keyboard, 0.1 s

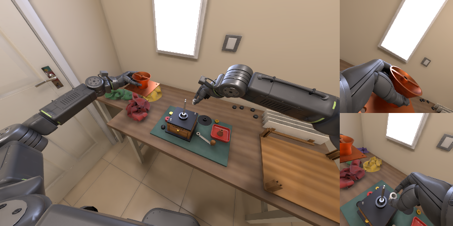R 114 314 395, -43 90 7, 17 0 99, 5, tips 13 26 104, 14 50 106, 5 38 53, -8 35 47, -18 35 43. L -144 283 525, 97 23 -2, -6 15 -99, 61, tips 12 -1 105, 17 -81 106, 3 -68 106, -10 -69 102, -24 -89 85. Base. Camera 573, 0 70 71, 100 0 0

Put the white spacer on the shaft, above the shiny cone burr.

R> a4 r1 w6 x5 L> x15
